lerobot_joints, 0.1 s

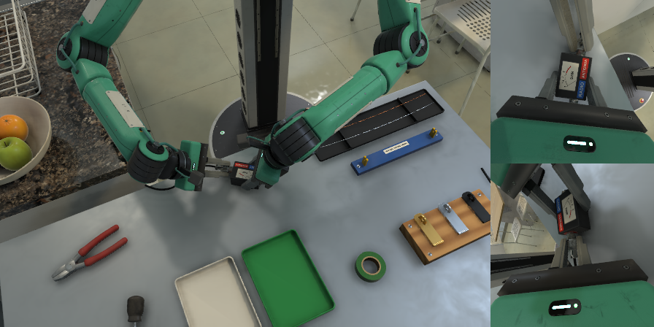R joints 15 50 -25 96 -80 80 -35, 493 -283 906, -10 76 -65, 73 -39 -56, 17. L joints 53 -6 -69 65 -109 77 -58, 527 -226 900, -24 -44 -86, -88 48 0, 49. Torso joints 747. Camera 1005 -329 1740, -52 10 -85, 26 96 -4
{"right_j1.pos": 15.4, "right_j2.pos": 50.3, "right_j3.pos": -24.9, "right_j4.pos": 96.0, "right_j5.pos": -79.5, "right_j6.pos": 79.7, "right_j7.pos": -34.7, "right_grip.pos": 15, "left_j1.pos": 52.7, "left_j2.pos": -6.1, "left_j3.pos": -68.7, "left_j4.pos": 65.2, "left_j5.pos": -108.7, "left_j6.pos": 77.0, "left_j7.pos": -58.2, "left_grip.pos": 45, "t1.pos": 746.8}

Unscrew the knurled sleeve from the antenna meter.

{"right_j1.pos": 11.8, "right_j2.pos": 53.2, "right_j3.pos": -23.8, "right_j4.pos": 103.3, "right_j5.pos": -87.0, "right_j6.pos": 72.0, "right_j7.pos": -36.0, "right_grip.pos": 0, "left_j1.pos": 52.8, "left_j2.pos": -6.0, "left_j3.pos": -68.7, "left_j4.pos": 65.2, "left_j5.pos": -108.8, "left_j6.pos": 77.0, "left_j7.pos": -58.2, "left_grip.pos": 36, "t1.pos": 746.8}
